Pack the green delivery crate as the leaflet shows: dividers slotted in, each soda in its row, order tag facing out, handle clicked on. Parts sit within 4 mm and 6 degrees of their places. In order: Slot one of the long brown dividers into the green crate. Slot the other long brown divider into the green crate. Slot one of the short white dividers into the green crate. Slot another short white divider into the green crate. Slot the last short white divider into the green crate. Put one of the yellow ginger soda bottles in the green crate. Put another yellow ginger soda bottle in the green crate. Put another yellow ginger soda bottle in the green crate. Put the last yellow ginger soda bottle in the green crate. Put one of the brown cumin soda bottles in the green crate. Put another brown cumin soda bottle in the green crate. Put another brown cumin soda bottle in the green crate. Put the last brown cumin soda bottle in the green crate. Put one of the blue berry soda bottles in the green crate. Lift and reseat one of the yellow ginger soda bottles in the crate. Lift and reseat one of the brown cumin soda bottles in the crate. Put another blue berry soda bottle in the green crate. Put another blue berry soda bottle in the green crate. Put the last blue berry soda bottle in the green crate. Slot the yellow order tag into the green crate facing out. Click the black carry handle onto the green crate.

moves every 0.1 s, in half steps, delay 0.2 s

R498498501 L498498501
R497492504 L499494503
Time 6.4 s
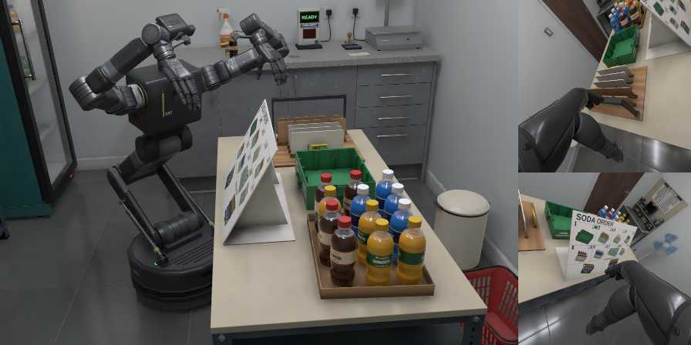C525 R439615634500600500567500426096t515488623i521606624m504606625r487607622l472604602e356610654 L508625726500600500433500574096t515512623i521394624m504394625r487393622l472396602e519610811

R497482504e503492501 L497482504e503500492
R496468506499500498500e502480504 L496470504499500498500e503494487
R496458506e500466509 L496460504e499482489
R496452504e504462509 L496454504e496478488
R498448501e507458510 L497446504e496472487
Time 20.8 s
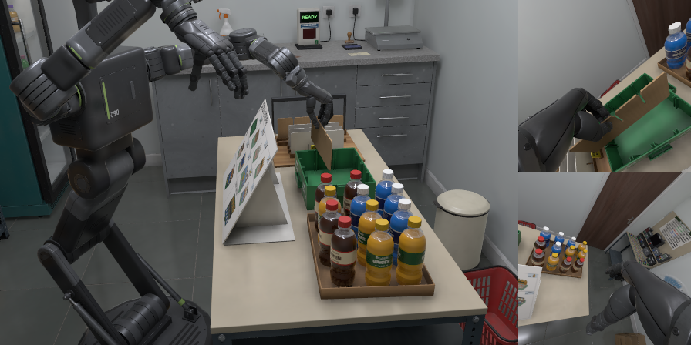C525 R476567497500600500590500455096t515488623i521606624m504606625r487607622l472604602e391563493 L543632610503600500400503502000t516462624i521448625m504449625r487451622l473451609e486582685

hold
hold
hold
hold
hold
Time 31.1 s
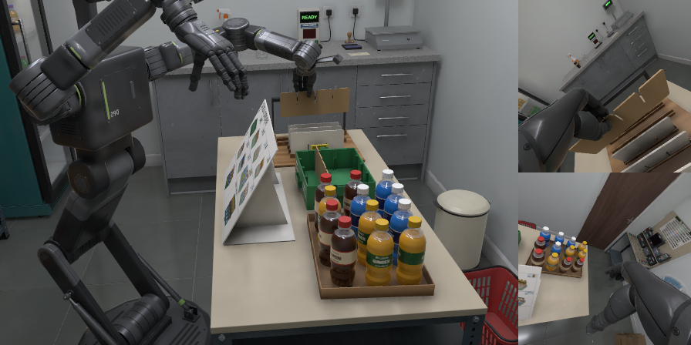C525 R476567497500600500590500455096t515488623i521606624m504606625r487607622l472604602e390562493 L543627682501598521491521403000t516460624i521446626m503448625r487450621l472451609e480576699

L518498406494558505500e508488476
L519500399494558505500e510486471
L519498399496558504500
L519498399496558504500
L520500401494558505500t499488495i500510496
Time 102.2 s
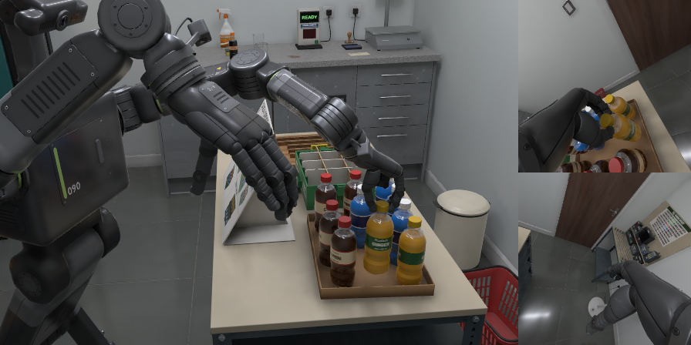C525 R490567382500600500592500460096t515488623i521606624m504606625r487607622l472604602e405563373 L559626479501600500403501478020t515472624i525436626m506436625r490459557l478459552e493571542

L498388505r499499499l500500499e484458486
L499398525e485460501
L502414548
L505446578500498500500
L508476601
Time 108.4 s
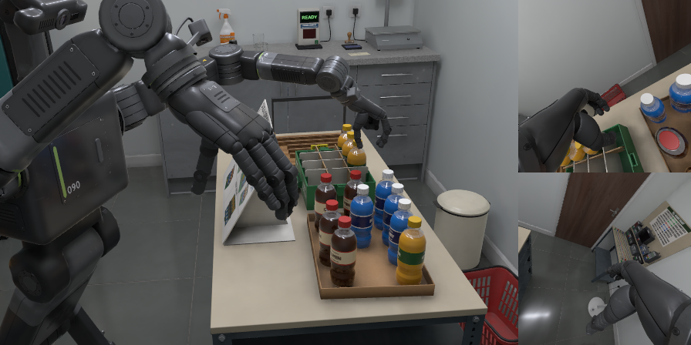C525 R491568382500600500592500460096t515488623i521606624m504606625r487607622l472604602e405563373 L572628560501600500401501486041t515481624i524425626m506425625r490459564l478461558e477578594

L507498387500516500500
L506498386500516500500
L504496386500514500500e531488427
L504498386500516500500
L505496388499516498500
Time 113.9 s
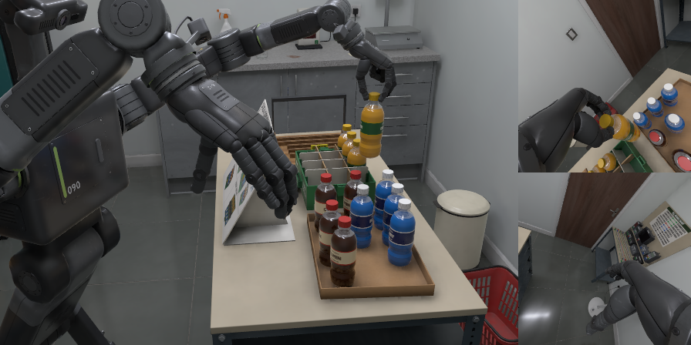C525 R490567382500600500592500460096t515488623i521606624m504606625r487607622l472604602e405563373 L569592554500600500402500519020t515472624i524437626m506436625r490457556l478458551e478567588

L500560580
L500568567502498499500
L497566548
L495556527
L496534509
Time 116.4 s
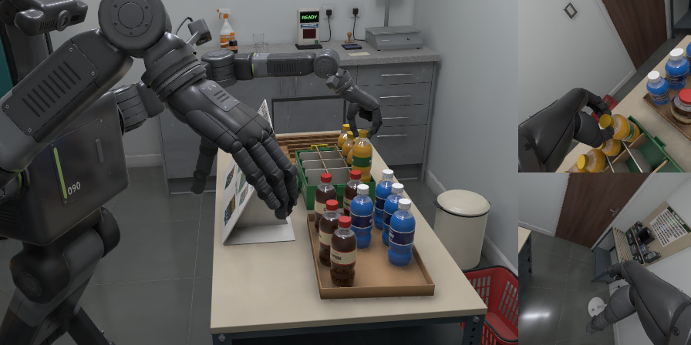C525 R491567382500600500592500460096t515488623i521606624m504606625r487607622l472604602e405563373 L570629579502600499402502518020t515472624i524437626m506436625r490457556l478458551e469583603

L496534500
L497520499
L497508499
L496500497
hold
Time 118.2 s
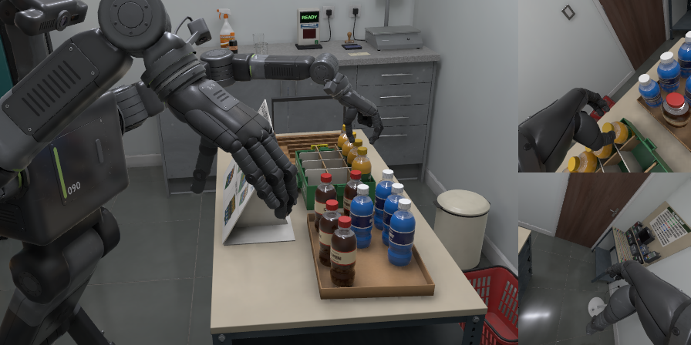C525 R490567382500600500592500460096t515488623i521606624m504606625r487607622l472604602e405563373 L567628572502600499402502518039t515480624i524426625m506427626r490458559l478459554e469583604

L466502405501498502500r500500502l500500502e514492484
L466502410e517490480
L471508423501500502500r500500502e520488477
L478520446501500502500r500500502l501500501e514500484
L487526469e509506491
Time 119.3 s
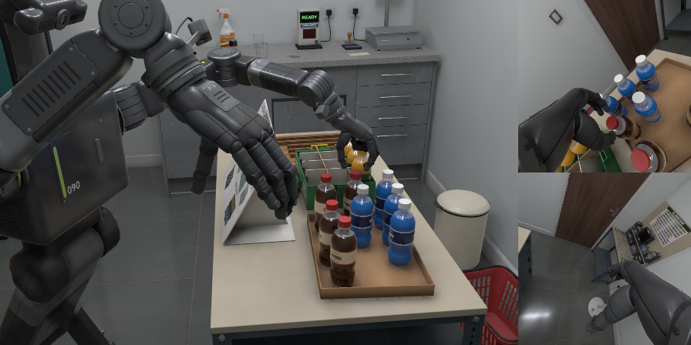C525 R491567382500600500592500460096t515488623i521606624m504606625r487607622l472604602e405563373 L557633541500600500401500516040t515481624i524425626m506426626r490460566l479460559e474580598

L496538502t500488500i500512500m500512500
L497516499t500498499i500502499m500502499
L496504500t501496499i499502499m500501499r500500499l500500499
Lt501491497i499503498m500503498r500500497l500500497
Lt501488497i499506499m500505498
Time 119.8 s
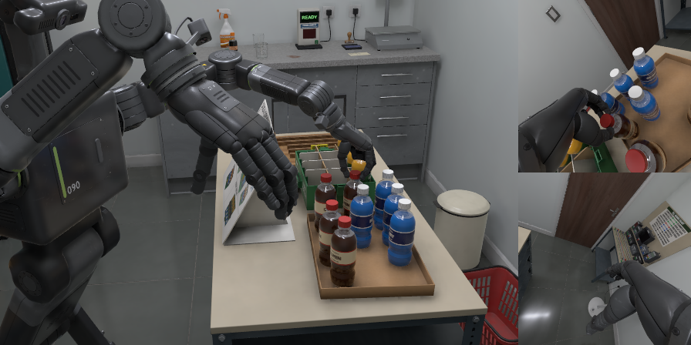C525 R491567382500600500592500460096t515488623i521606624m504606625r487607622l472604602e405563373 L557640541500600500401500516023t515473624i524434626m506435626r490460566l479460559e474583598

L497498499t501489497i499507499m500506498r500500497l501500498
Lm500506498r500500497l501499498
Lt501489497i499507498m500506498l501499498
Lr500500497l500500498
Ll500500498
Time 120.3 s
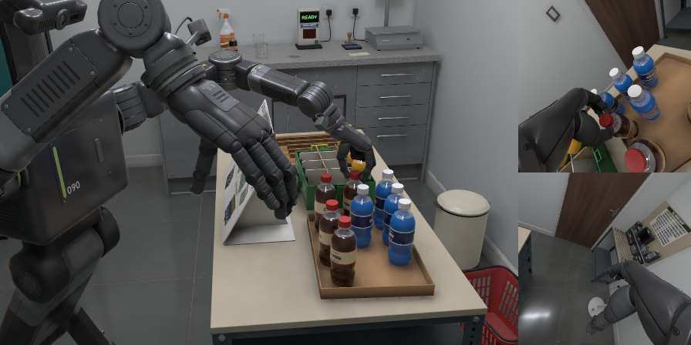C525 R490567382500600500592500460096t515488623i521606624m504606625r487607622l472604602e405563373 L557640542500600500401500516021t515471623i524435625m506435625r490460562l479460556e474583598

L497494499r500499497l500500498
L497474499
L497448499r500499498l500499498
L497414499
L496392497e496468497
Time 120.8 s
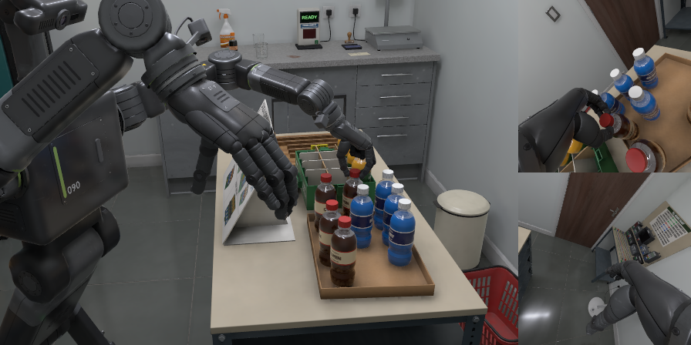C525 R491567382500600500592500460096t515488623i521606624m504606625r487607622l472604602e405563373 L557638542500600500401500516021t515471624i524435625m506436625r490459558l479460552e474582598

L496382497r499499499e500462491
L497382499e501464488
L498386505500500500500e501468488
L497392517r500498499e498470492
L494420550e486486512
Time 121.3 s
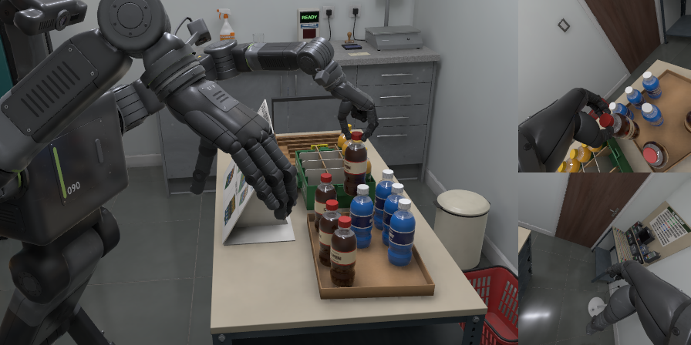C525 R490567382500600500592500460096t515488623i521606624m504606625r487607622l472604602e405563373 L557610542500600500401500516021t515471624i524435625m506436625r490458556l478459551e473575597

L491452585500502500500e473506531
L491478607500504500500e465520542
L490492610500504500500e466524539
L490496610500504500500e468520534
L491496607
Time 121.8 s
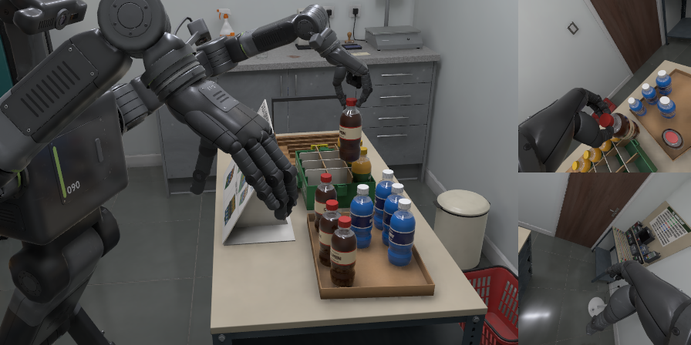C525 R490567382500600500592500460096t515488623i521606624m504606625r487607622l472604602e405563373 L556596561500600500402500518021t515471624i524435625m506436625r490457556l478459551e469573602

L491494607500502500500
L491494607500504500500
L489494608
L489496608502504499500
L491496607
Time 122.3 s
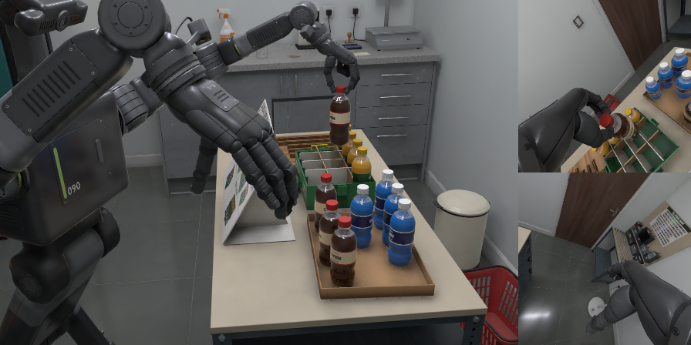C525 R490567382500600500592500460096t515488623i521606624m504606625r487607622l472604602e405563373 L554596590500600499402500521021t515471624i524435625m506436625r490457556l478459551e461579609

L491496607500502500500
L490502606500504500500
L490516597
L493544571
L495566538e484518512
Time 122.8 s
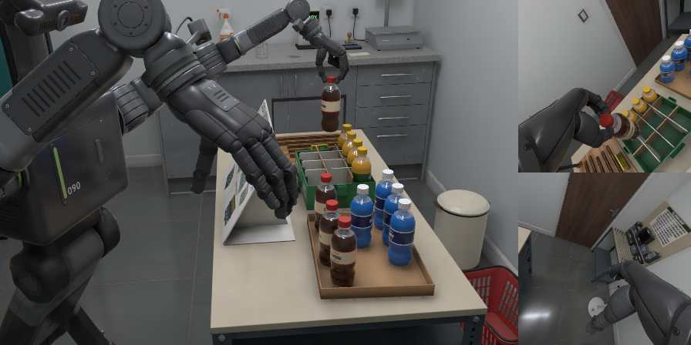C525 R490567382500600500592500460096t515488623i521606624m504606625r487607622l472604602e405563373 L552598619500600499403500524021t515471624i524435625m506436625r490457556l478459551e460580610

L495566516
L495550503
L496526497
hold
L496494497
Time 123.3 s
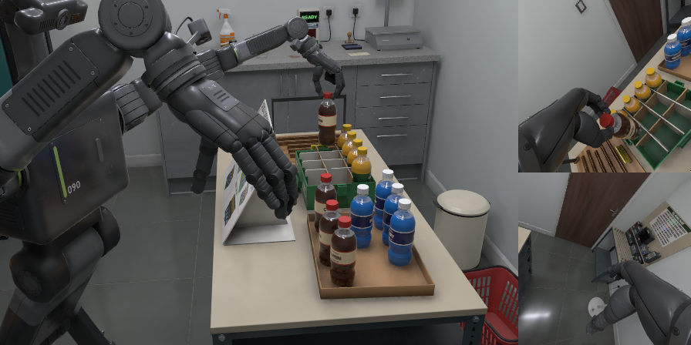C525 R491567382500600500592500460096t515488623i521606624m504606625r487607622l472604602e405563373 L551613627500600499403500524021t515471624i524435625m506436625r490457556l478459551e457584613

hold
hold
L497502499
L497512499499500498500
L497528499
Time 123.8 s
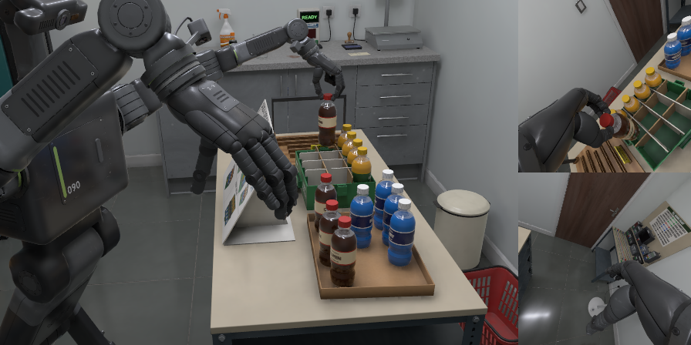C525 R490567382500600500592500460096t515488623i521606624m504606625r487607622l472604602e405563373 L551614627500600499403500524021t515471624i524435625m506436625r490457556l478459551e457584613

L497542499
L497556499
L496564500
L495564498
L496558497
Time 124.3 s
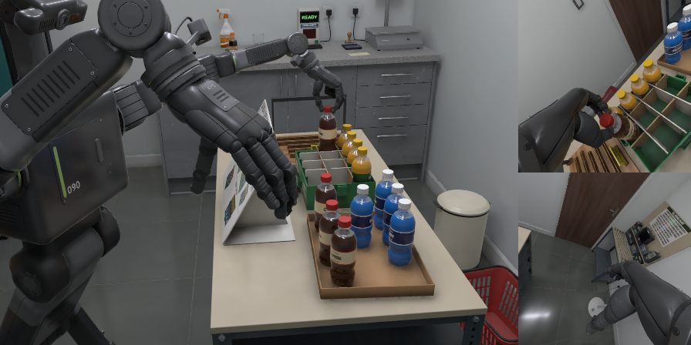C525 R490567382500600500592500460096t515488623i521606624m504606625r487607622l472604602e405563373 L551625627501600499403501524021t515471624i524435625m506436625r490457556l478459551e455587614

L497546499
L497532499
L497518499
L496508497
L496500497
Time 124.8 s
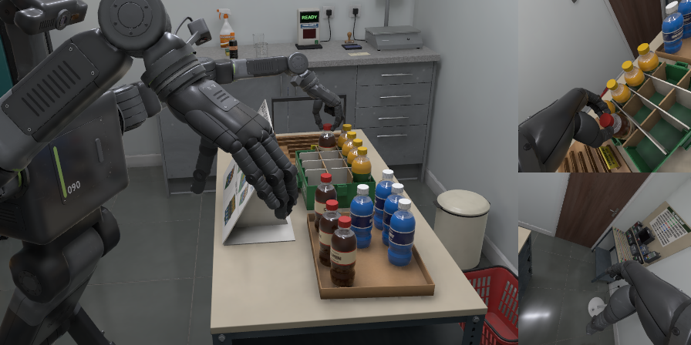C525 R490567382500600500592500460096t515488623i521606624m504606625r487607622l472604602e405563373 L551639627501600499403501524021t515471624i524435625m506436625r490457556l478459551e453590615

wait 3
L497500499t500494498i500503499m500502499
Lt500501500i500501500m500501500
L497498499i500499500m500499500
L497492499t500501500i500498500m500498500
L496470497t500502500i500497500m500497500
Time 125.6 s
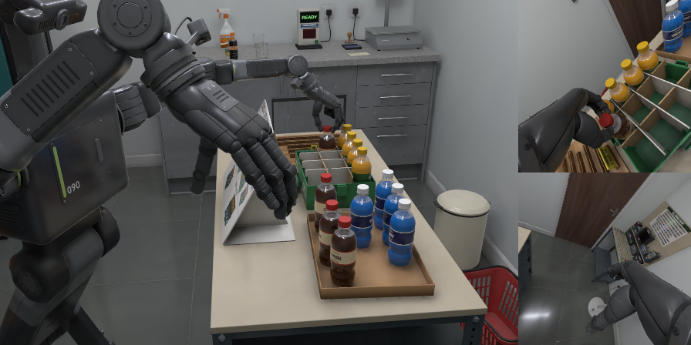C525 R490567382500600500592500460096t515488623i521606624m504606625r487607622l472604602e405563373 L551640627501600499403501524022t515472624i524434625m506435625r490457556l478459551e453590615

L496446491500502500500t500503500i500497500m500497500
L492436466t500506500i500494500m500493500r500502504l500500502
L486444436500504500500t500506500l500501503
L482464411500506500500r500502507l501502506
L482486397500508500500t501502500r500500504
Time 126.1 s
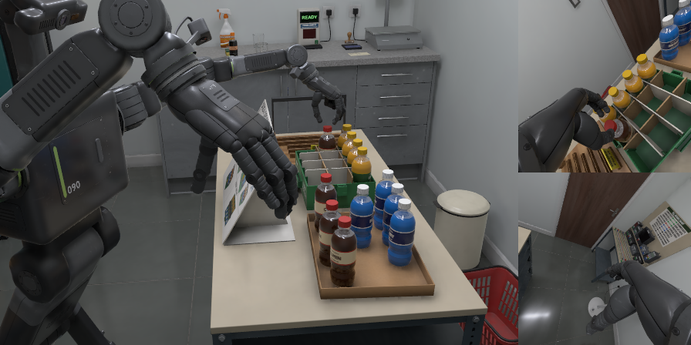C525 R490567382500600500592500460096t515488623i521606624m504606625r487607622l472604602e405563373 L550630623501600499403501525034t514477624i524428625m506429625r490458558l478459552e452589616

L481498391500508500500t501501501r500500504l500500503
L480500392498508501500l500500502
L480498392498508501500i500499500r500500502
L481498391501506502500
L481498391500506500500r500501501l500500501
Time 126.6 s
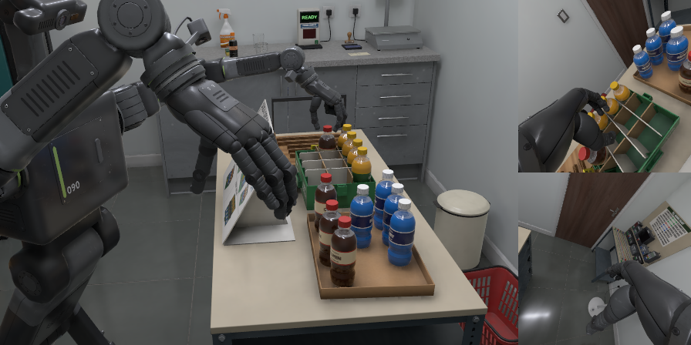C525 R490567382500600500592500460096t515488623i521606624m504606625r487607622l472604602e405563373 L546628596501600499405501532039t515480624i524426625m506426625r490459564l478460558e448591618

L480498392498508501500r500501501
L481498394498508501500
L481498394500508500500
Re500502500 L481498394500508500500e532482480
L481498394500508500500
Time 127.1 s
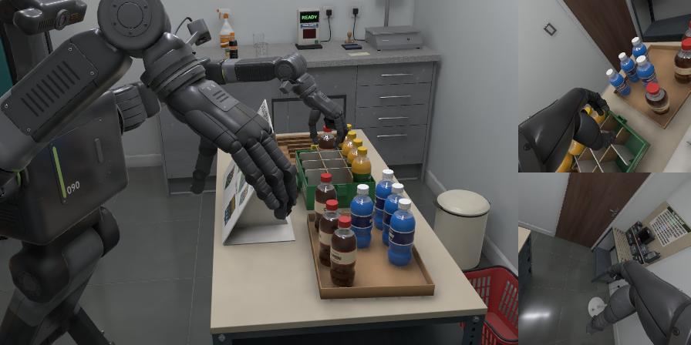C525 R490567382500600500592500460096t515488623i521606624m504606625r487607622l472604602e405563373 L542628567500600499407501538039t515480625i524426625m506426625r490460566l478461559e452589616

L482498402500506500500
L482510411501506502500
L487518437
L491526464
L495520485
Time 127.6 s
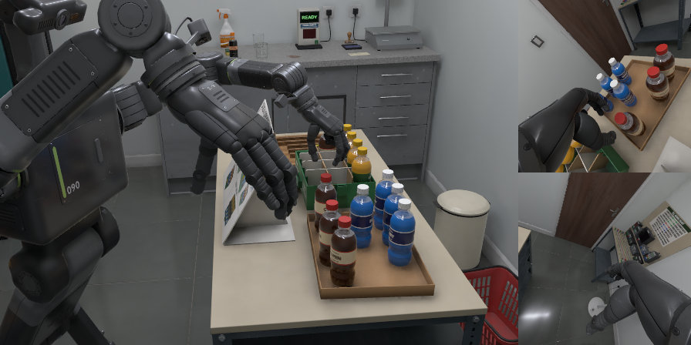C525 R490567382500600500592500460096t515488623i521606624m504606625r487607622l472604602e405563373 L538630541500600500410500543039t515480625i524425625m506426625r490460566l478461559e462585610

hold
hold
hold
L497522504t500497500i500502500m500502500
L497544504501500497500t500491500i500508500m500507500
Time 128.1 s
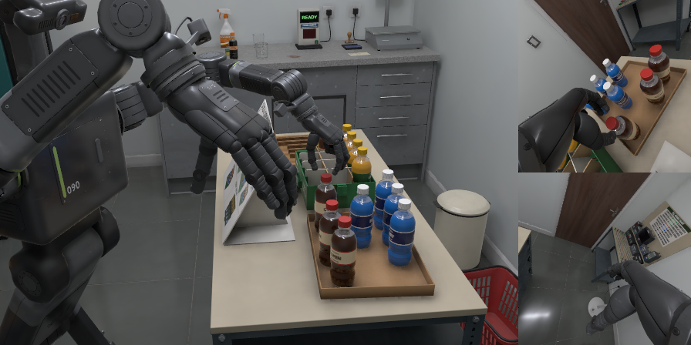C525 R490567382500600500592500460096t515488623i521606624m504606625r487607622l472604602e405563373 L538633538499600500410500543039t515480625i524425625m506426625r490460566l478461559e464585608

L497540504t500488500i500511500m500511500
L496516502t500496500i500505501m500504501
Lt500496499i499501500m500501500l501500500
L496500500t500491497i499502498m500502498r500500497l501500498
Lt501487496i499505498m500505497
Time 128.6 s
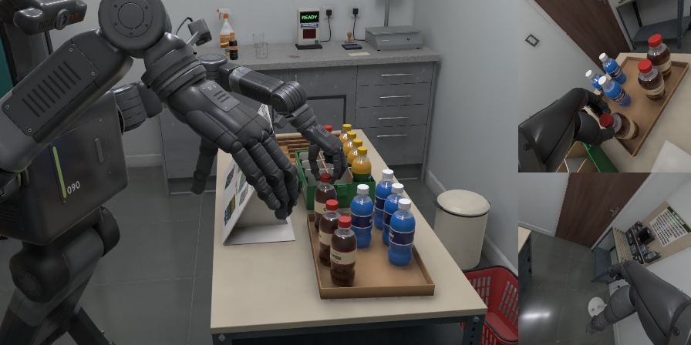C525 R491567382500600500592500460096t515488623i521606624m504606625r487607622l472604602e405563373 L538640539501600500410501543024t515472625i524433626m506434626r490460566l478461559e463587608

Lt501490497i499506498r500500497l501500497
Lt501490497i499508498m500507498r500500497
Ll500500498
Lr500500497l500500498
Lt501489497i499506499l500500498
L497492499m500505498r500499497l500499498
L496472497
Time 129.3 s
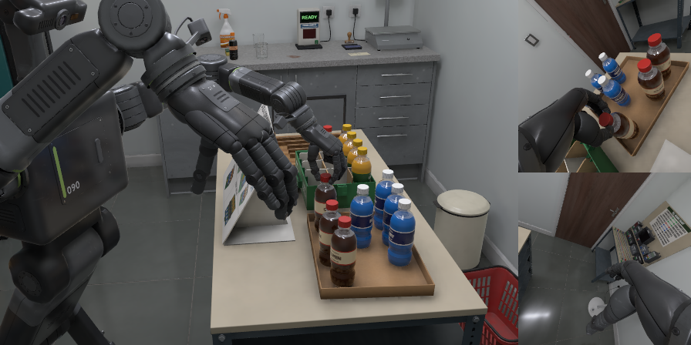C525 R491567382500600500592500460096t515488623i521606624m504606625r487607622l472604602e405563373 L538641539501600500410500543021t515470624i524434625m506434624r490460560l479460555e463587609

L496446497500500500500r500499498l500499498
L496414497e499480498
L497392499e504472494
L500384504r499499499l500499499
L503392519
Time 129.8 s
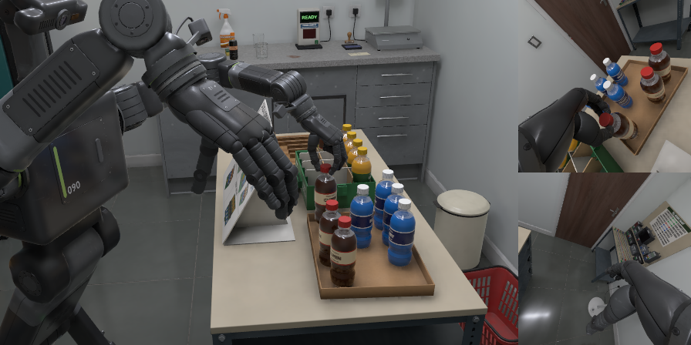C525 R491567382500600500592500460096t515488623i521606624m504606625r487607622l472604602e405563373 L538631539500600500410500543021t515470624i524434625m506434625r490459557l478459552e463585609

L507420550501502502500
L514452582r500498499
L519478605
L519492611
L521496610500502500500
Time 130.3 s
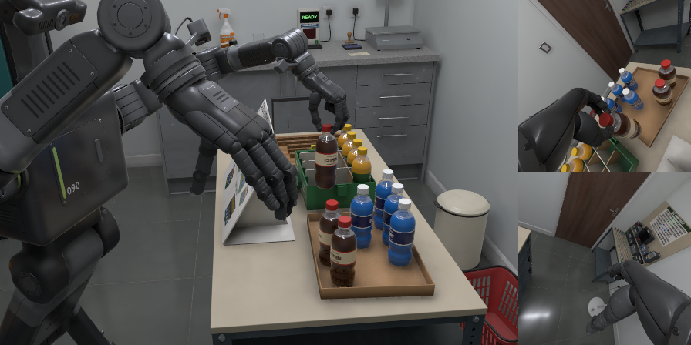C525 R490567382500600500592500460096t515488623i521606624m504606625r487607622l472604602e405563373 L540609549500600500410500544021t515470624i524434625m506434625r490458556l478458551e461582609

L519496606
L519494605
L519496606
L519496606
L519496605500502500500
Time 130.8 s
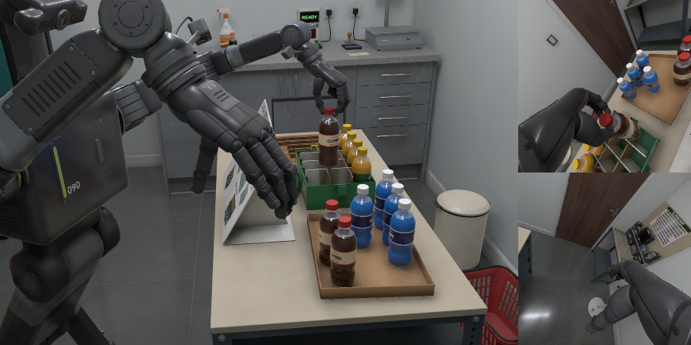C525 R491567382500600500592500460096t515488623i521606624m504606625r487607622l472604602e405563373 L545608579499600500411500545021t515470624i524434625m506435624r490457556l478458551e456585614

L518498598
L515504589e516486488
L510518564e507488492
L505524538
L500516513
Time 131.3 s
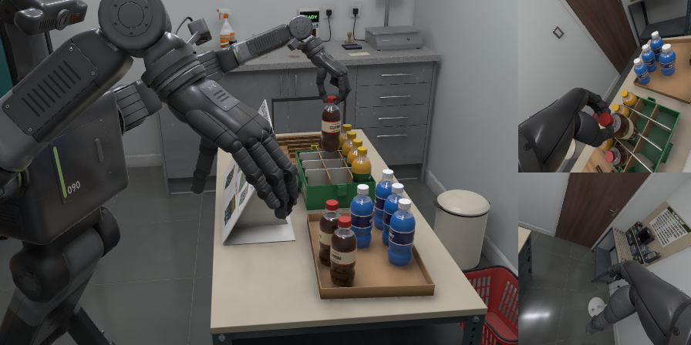C525 R491567382500600500592500460096t515488623i521606624m504606625r487607622l472604602e405563373 L551609606499600499411499546021t515470624i524434625m506435624r490457556l478458551e458584612

L497504504502500499500
hold
hold
L496502500501500497500
L495514503
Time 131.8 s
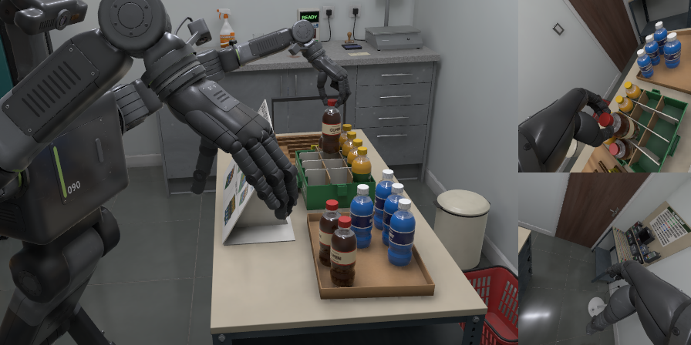C525 R490567382500600500592500460096t515488623i521606624m504606625r487607622l472604602e405563373 L552613611499600500411499546021t515470624i524434625m506435624r490457556l478458551e458584612

L495530503499500498500
L497542499
L496554497
L496562497
L496564497
